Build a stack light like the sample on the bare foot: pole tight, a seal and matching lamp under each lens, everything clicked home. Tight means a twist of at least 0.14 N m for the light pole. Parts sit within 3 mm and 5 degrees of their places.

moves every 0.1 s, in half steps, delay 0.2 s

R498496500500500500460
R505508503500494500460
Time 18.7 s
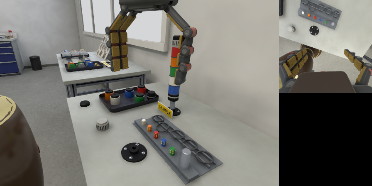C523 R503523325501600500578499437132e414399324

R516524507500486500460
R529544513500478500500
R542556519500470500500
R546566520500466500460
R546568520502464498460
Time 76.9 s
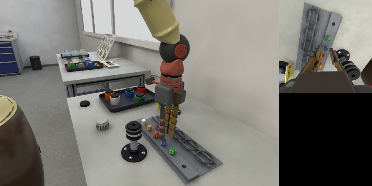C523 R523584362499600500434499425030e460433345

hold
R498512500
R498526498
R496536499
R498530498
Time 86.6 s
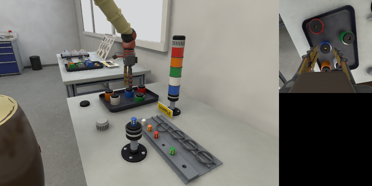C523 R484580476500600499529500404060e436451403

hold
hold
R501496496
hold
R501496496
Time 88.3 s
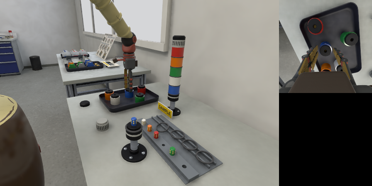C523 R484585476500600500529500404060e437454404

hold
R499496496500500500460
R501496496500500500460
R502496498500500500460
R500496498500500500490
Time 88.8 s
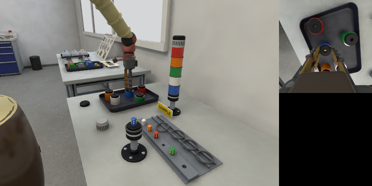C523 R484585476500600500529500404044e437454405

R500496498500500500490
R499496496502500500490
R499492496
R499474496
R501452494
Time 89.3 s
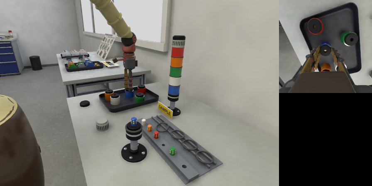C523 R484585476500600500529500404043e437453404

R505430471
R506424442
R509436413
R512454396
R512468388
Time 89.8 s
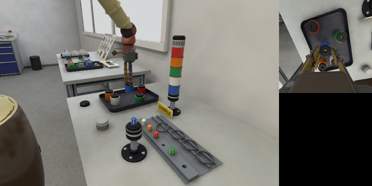C523 R485571466501600501529501404043e435440395

R512470388
R510470388
R510468388
R512468388
R512468388
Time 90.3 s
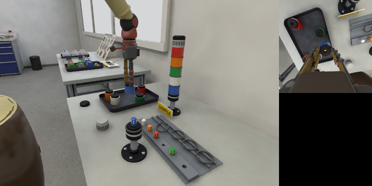C523 R488564439500600501529501404043e434426379

R512468388
R512468388
R512470388
R512470388
R512468388
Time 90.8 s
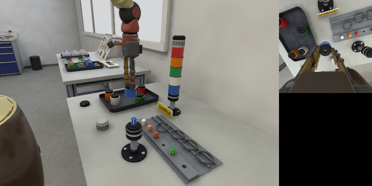C523 R491557411500600501529501404043e431416362

R510468388
R510468388
R511470390
R513470390
R511470390
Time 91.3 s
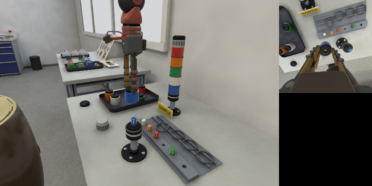C523 R493550386500600501529501404043e427410349

R511470390
R510478399
R507502428
R503522461
R499524486
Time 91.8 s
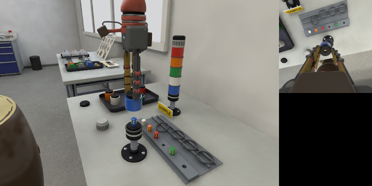C523 R496545360500600501529501404043e422405337

Re519500507
hold
hold
hold
hold
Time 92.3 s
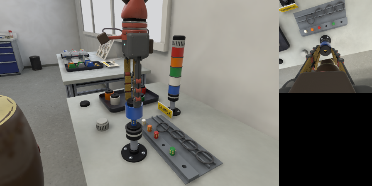C523 R496549357500600500530500404043e425406336

hold
R496496503
hold
hold
hold
R498516498
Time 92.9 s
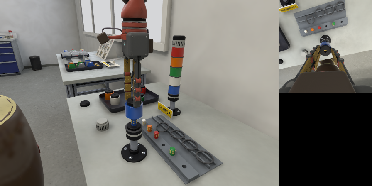C523 R496548357500600500529500404043e425406336

R498536498
R496546499
R498538500
R496530499
R496526499
R496524499
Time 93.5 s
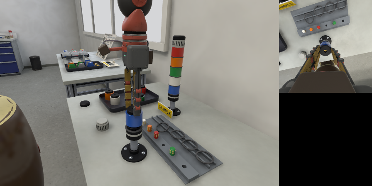C523 R496557357500600500529500404043e430409337

R496526499
R496526499
R496524499
hold
hold
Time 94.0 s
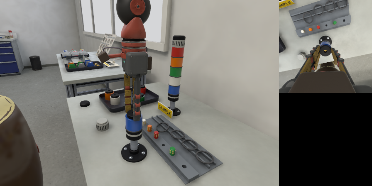C523 R496560357501600500529500404043e432411338

R498508498
R498494498
R498492500
hold
hold
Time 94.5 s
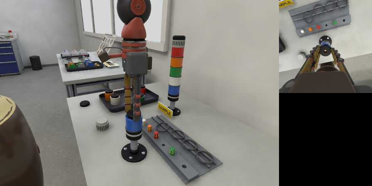C523 R496560357500600500529500404043e432411338

R498492498500500500510
R498492500500500500509
hold
hold
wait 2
R496498499
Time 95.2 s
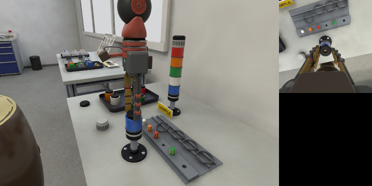C523 R496559357500600500529500404048e431410338

hold
R498486498
R498466500
R516456511500504500462
R542464529500512500500
R569488545500516500500
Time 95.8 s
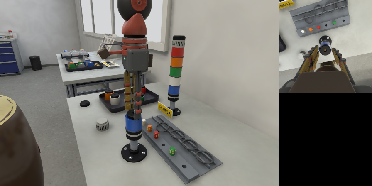C523 R496557357500600500529500404052e430409338

R581516553500520500500
R581540553500520500500
R576550549502518498500
R571554546502514498500
R569558545502514498500
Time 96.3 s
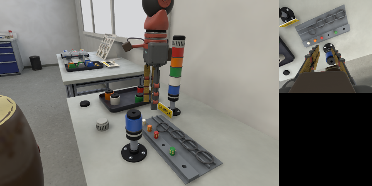C523 R512556368499600499516499401044e441415343

R567564545502514498500
R567566543501512496500
R560568540501510496500
R551568534502510498500
R535564524502508498500
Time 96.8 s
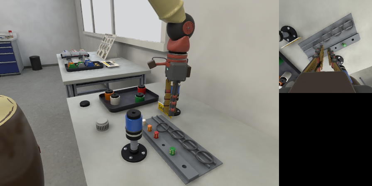C523 R532574380499600499503499400014e462436353

R518554511
R505536503
R498516498
hold
hold
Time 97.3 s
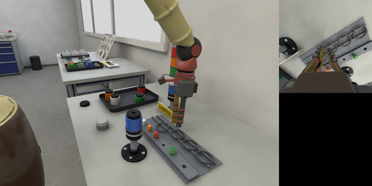C523 R539588385499600500499500400014e468446357

hold
R500510498500510500500
R499522496500520500500
R497530494500518500500
R498524498500510498500
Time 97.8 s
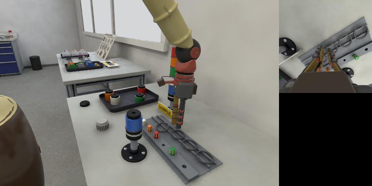C523 R539589384499600500495500400014e469448357

R498514498
hold
R498502500500500500493
R498502500500500500493
R498502500500500500493
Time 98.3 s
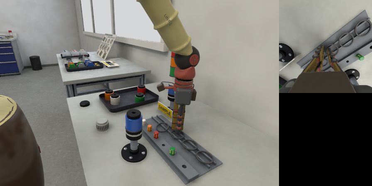C523 R539593384500600500488500401014e470450357

hold
hold
hold
R496502499502500500492
hold
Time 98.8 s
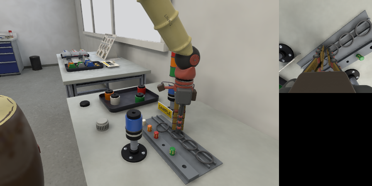C523 R539594384500600499488499401008e471450357

hold
hold
hold
hold
hold
